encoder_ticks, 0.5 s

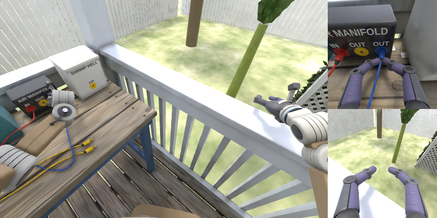R joints 16 17 -4 113 -15 -60 118, 565 -310 987, 91 0 -42, 0 -100 0, 27, tips 0 -22 146, 0 22 147. L joints 27 31 -20 69 38 -60 126, 515 622 874, 43 73 -54, 86 -51 0, 3, tips 0 8 144, 0 -11 144. Torso joints 511. Base. Head 10 48. Camera 93 9 1379, 66 12 -74, 17 -99 0
2226,2239,2006,3331,1873,1365,3395,27,0,-22,146,0,22,147,2352,2405,1822,2831,2479,1365,3481,3,0,8,144,0,-11,144,511,0,0,2048,2161,2595

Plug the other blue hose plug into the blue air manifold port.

2223,2239,2013,3334,1865,1366,3400,27,0,-22,147,0,21,147,2343,2412,1801,2857,2517,1352,3466,27,0,23,146,0,-23,146,511,0,0,2048,2160,2595
